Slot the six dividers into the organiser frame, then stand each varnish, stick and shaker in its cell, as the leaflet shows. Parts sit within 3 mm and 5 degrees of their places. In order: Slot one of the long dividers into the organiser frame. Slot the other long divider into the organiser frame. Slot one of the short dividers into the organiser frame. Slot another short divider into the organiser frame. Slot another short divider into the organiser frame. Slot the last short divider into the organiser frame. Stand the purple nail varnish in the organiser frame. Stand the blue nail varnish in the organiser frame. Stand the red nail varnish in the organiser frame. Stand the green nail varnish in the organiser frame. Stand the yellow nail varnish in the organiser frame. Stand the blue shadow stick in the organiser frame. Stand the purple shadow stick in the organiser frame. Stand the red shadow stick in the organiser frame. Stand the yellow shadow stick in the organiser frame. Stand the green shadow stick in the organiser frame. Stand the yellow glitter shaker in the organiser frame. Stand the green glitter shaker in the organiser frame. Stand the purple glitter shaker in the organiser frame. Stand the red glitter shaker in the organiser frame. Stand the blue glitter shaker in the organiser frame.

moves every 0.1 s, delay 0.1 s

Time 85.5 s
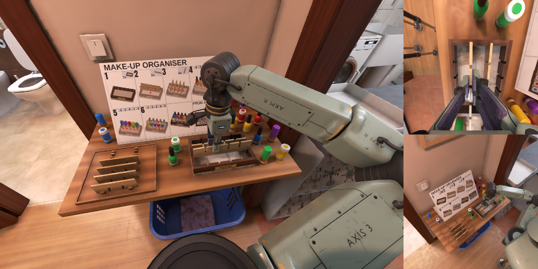C545 R513598331501600501481500598004e582556276

hold
R500506500
R500511500
R500513500
R500512500
R501509500
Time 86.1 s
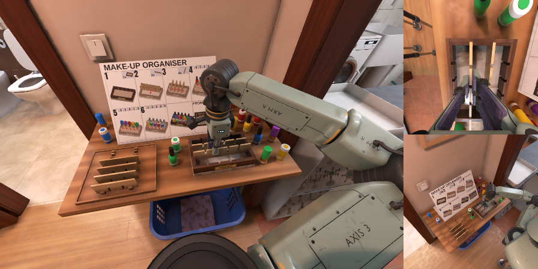C545 R513602331501600500482500598004e583557276

R501506500
hold
hold
R500501500500500499510
hold
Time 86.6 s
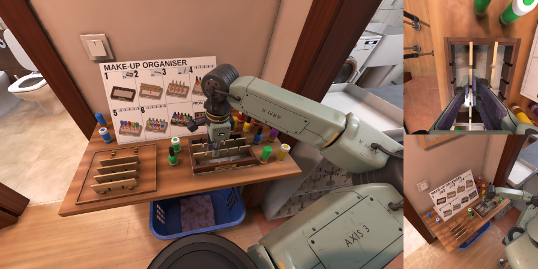C545 R513604331500600500482500598004e583559276

R500501500
hold
hold
hold
R500487500
R497473500
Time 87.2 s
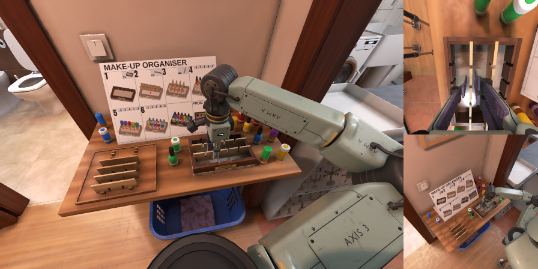C545 R513604331501600500481500598016e583559276

R485466498
R470466497
R458476497
R451487496
R448496496
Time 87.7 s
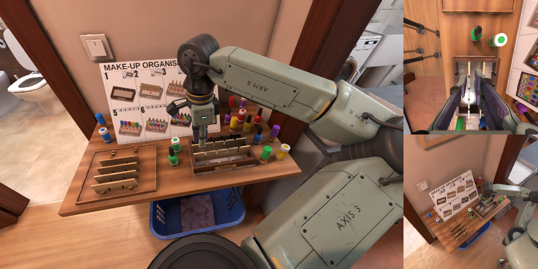C544 R499589330502600501481500598016e576548283

R447500495500500501500
R446502495
R447503496e464500537
R447503496e461504537
R446503495e458501533
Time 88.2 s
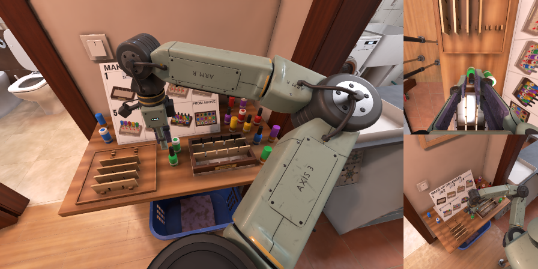C544 R471589327501600500481500598016e558541301

R447502495500500501500e455506533
R447502496e454507530
R447504496
R446505495
R448508495
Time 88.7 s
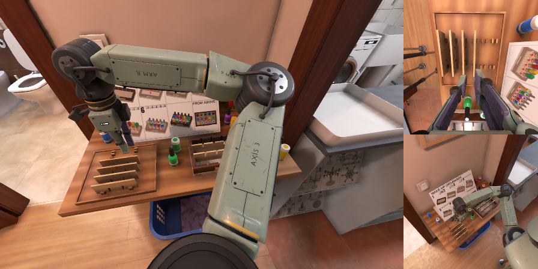C545 R442590325501600500481500598016e533542318

R452512496
R465517498e468514512
R478520499e480524513
R490517500e492520509
R497510500
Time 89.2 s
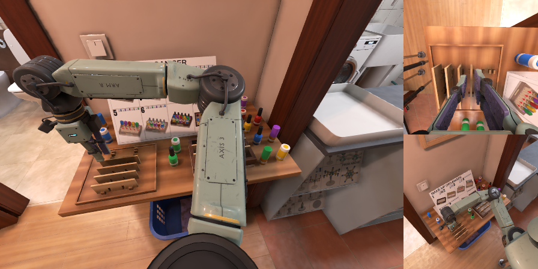C545 R422598323501600500481500598016e512547325

R500505500
hold
hold
hold
R500508500
R500516500500500500484
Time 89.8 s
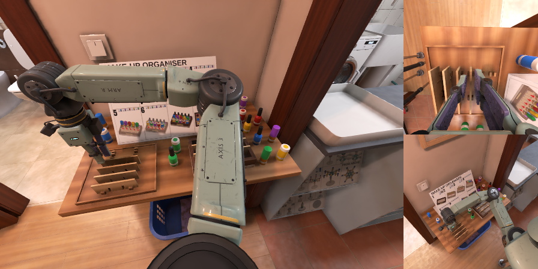C545 R422600324500600500481500598016e512549326

R500513500
R500505500
hold
hold
R500491500
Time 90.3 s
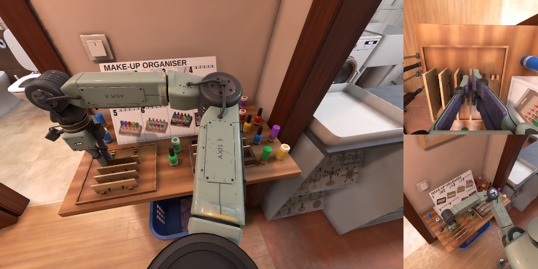C544 R422605324500600500481500598005e512551326

R501480500500501500500
R504467501500506500500
R510460503500512500500
R521459505500517500500
R532466508499518500500
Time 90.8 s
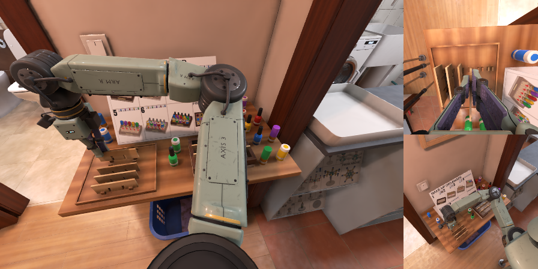C545 R424592324500600501490499600004e514545324

R541477511499518500500
R546486512500519499500
R549493513500519499500
R549497513500518499500
R550500513499518500500
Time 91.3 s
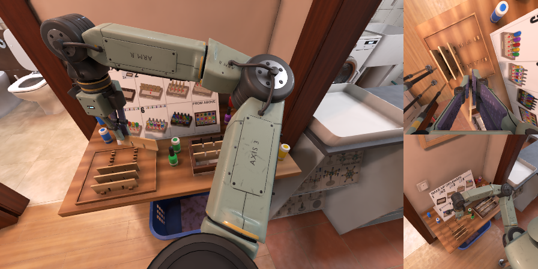C545 R446581330500600500525500597004e533539316

R550500513500518500500
R550500513500518499500
R549500513500518499500
R548500512499518499500
R549500513499518499500
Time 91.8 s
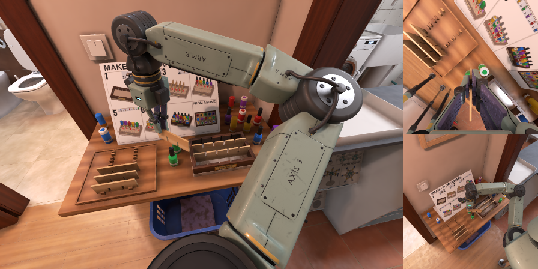C545 R473581336500600500556500583004e555540303

R550500513500519499500
R550500513500519499500
R549500513500518500500
R549500513500518500500
R549500513500518499500
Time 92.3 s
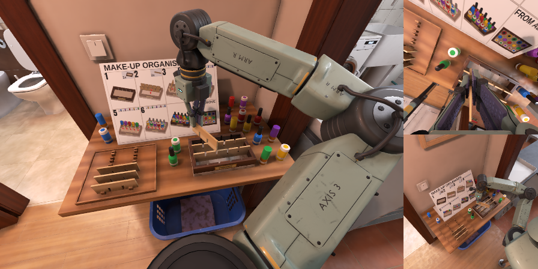C545 R500581343500600499581501559004e569542290

R549502512500518499500
R547506512500518499500e513507483
R545510512500517499500
R535515509500515499500
R522519506501512500500
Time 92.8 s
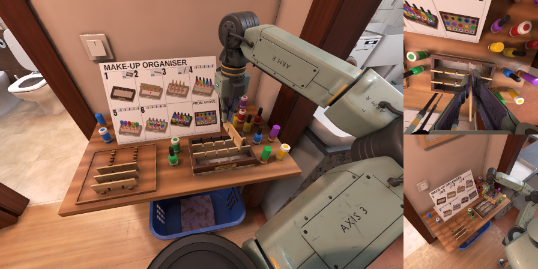C545 R526583350500600499596500529004e576545279

R510516503
R503510501500502499500
R500504500
R499501500500500500500
R500500500
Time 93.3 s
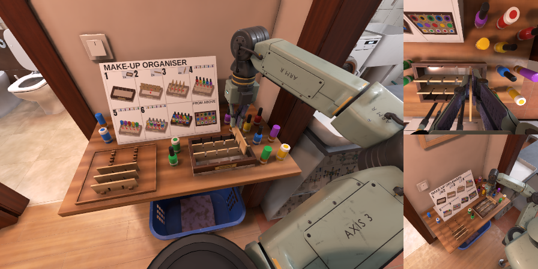C545 R532589351501600499598500518004e579548277

hold
R500501500
R500502499
R500504499500500501500
R500507500
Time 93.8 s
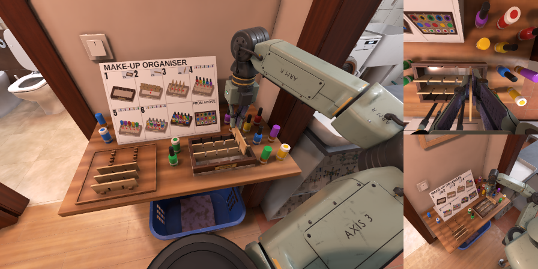C545 R532590351500600500598500518004e579548277

R500508500
R500508500
R500506500
R500503500
hold
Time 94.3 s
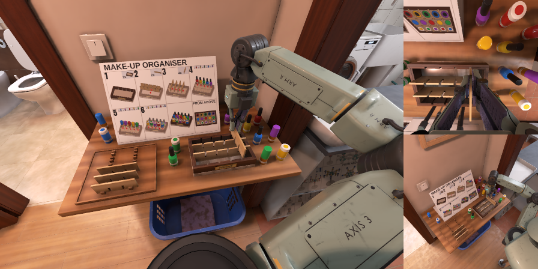C545 R532594351499600499598501518004e580550277

hold
R500500500
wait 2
R499500500
R498500500499500499500
hold
R500501500
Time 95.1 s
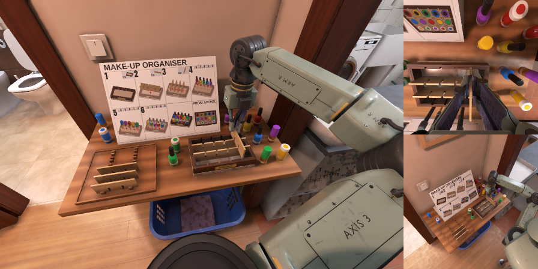C545 R531594351500600499598500518004e580550277

hold
hold
hold
R500502500
R500504500
R500504500
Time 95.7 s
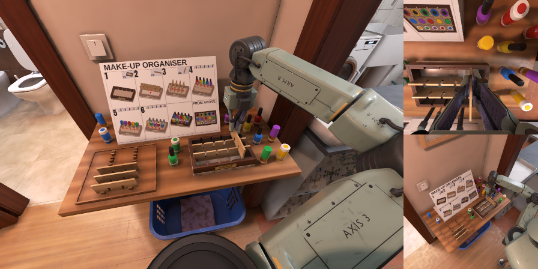C545 R531595351500600499598500518004e580550277

R500502500
R500501500
hold
hold
hold
R500506500
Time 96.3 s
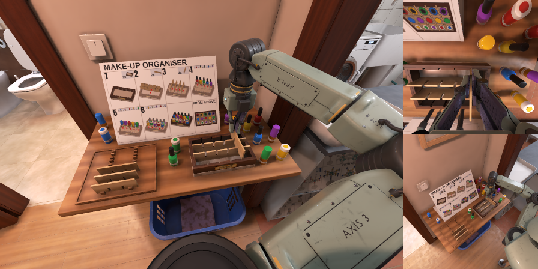C545 R531596351500600499598500518004e580551277

R500512500
R500514500
R500512500
R500509500
R500506500
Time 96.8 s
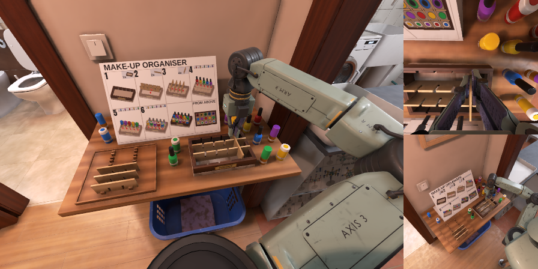C545 R531601351500600499598500518004e581553277

hold
hold
R500501500499500500510
hold
R500501500500500500500
hold
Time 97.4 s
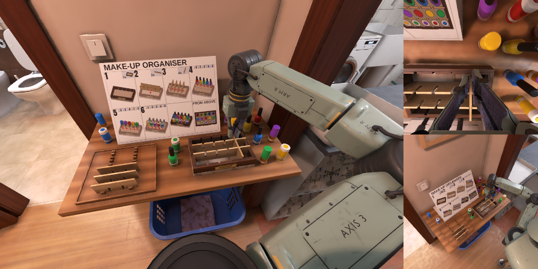C545 R531602351500600498598500518010e581554277

hold
hold
hold
hold
R497487499500497500500
R491475497500493500500
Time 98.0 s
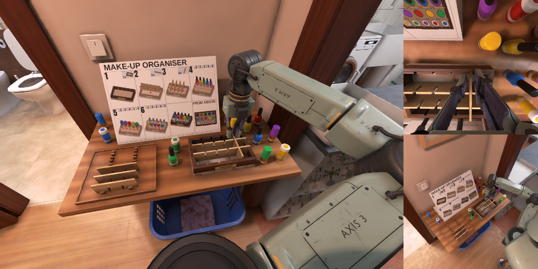C545 R531602351500600498598500519016e581554277

R476474492500488500500
R462480487500483500500
R453487485500481500500
R452493485500481500500
R451496484500481500500
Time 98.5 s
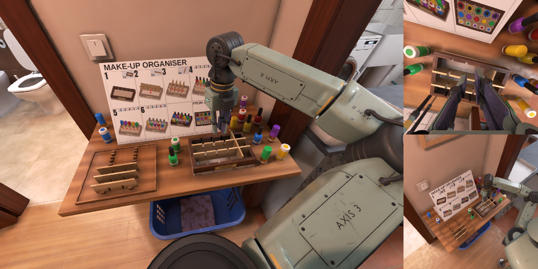C544 R514591345501600499590500544016e577548282

R452497484500481500500
R450497484500481501500
R451497484499481501500
R451497484499481501500
R451497483500481501500
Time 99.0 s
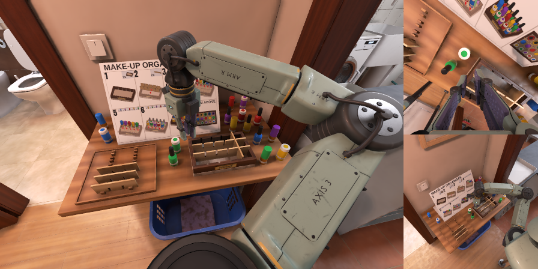C545 R487589337501600499568500573016e567545294

R452497484500481501500
R451497484500481500500
R451498484500481500500e464499527
R451498484500481501500
R452498484500481501500
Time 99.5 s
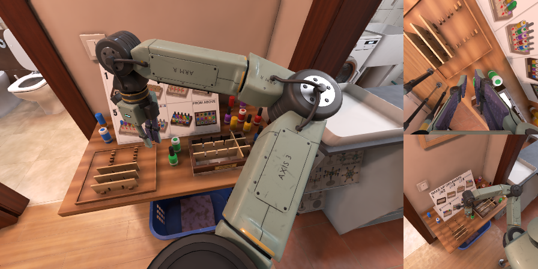C545 R461588328501600500538500592016e549543309

R452498484500481501500
R451499484500481501500
R451503484500481501500
R454510485500481501500
R459517487500482501500
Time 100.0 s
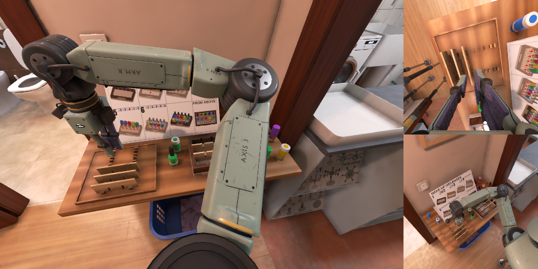C545 R435588320501600500503500600016e526542320

R471524491500484501500
R484527495500487501500
R494521498500493501500
R499512499
hold
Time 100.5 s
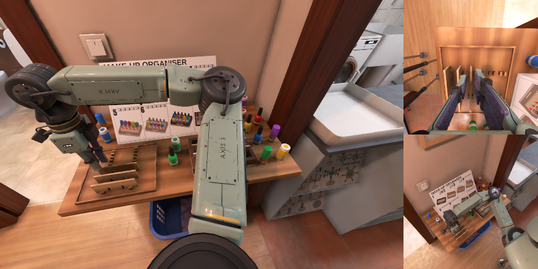C545 R424599316500600500481500598016e513547325

hold
R500500501
hold
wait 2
R500509500
R500516499500500500484
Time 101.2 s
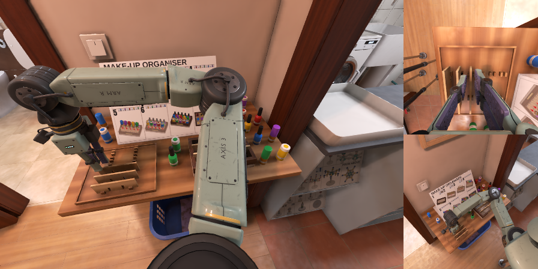C545 R424600316500600500481500598016e513548325

R500513499
hold
R500501500
hold
hold
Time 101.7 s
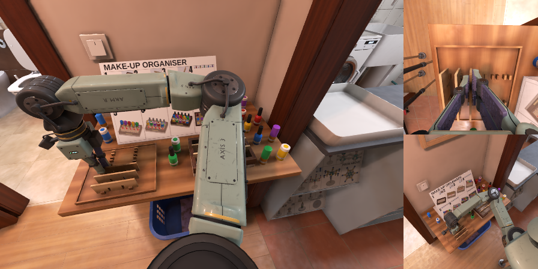C545 R424605316500600500481500598005e513550326

R500491500
R501481501500501500500
R506469502500507500500
R514464504500513500500
R525468508500516500500
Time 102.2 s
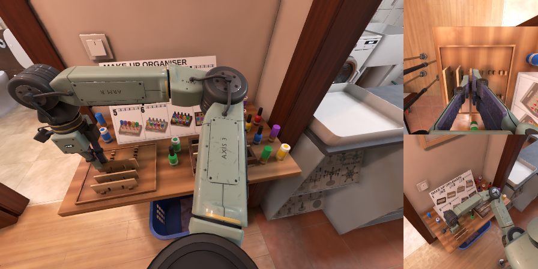C545 R425597317500600500486500599004e514546324

R534475512500518499500
R540483514500518499500
R543488515500518499500
R544492515500518500500
R543494515500518500500
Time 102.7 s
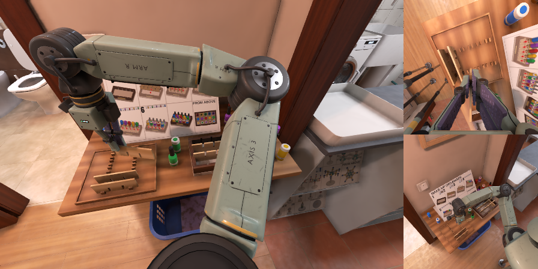C545 R443585323500600500518500598004e532540317

R543495515499518499500
R544495515499518499500
R545495515500519499500
R545495515500519500500
R544495515500518500500e528504479
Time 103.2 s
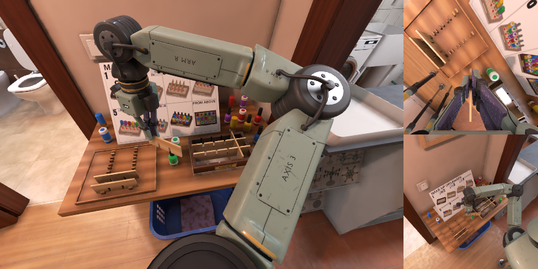C545 R467582330500600500550500587004e551540306

R543495515500518499500
R544495516500518499500
R543495515500518499500
R543495515500518499500
R544496515500518499500
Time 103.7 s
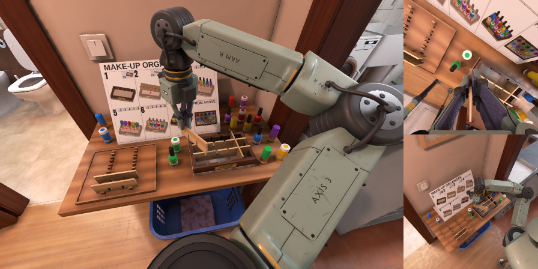C545 R490579339499600500576501565004e565541293

R544498515500518500500
R544501515501518500500
R542508515501518499500
R538515513500518499500
R526522509500515500500
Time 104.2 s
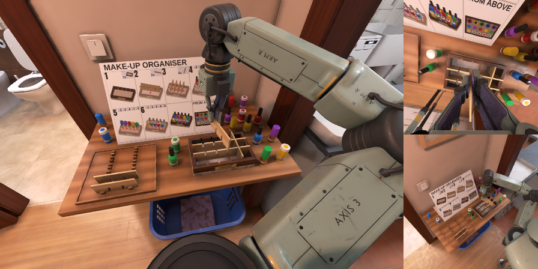C544 R514579347500600500594500535004e573543283

R514524505500512500500
R506519502500507499500
R501511500
R499505500
hold
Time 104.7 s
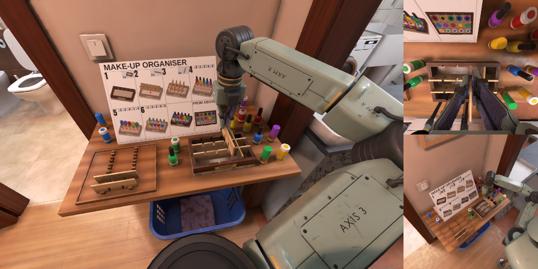C545 R522589349500600500598500518004e577546280

hold
R500500500
hold
R500502500
R500504500500500501500
R500507500
R500508500
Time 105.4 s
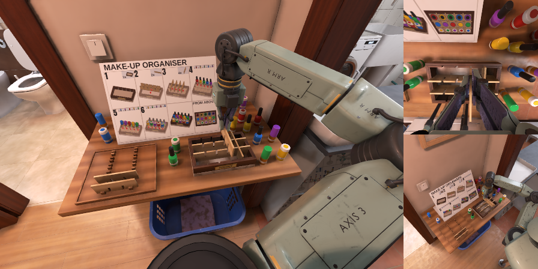C545 R522591349500600500598500518004e577547280

R500508500
R500506500
R500504500
hold
hold
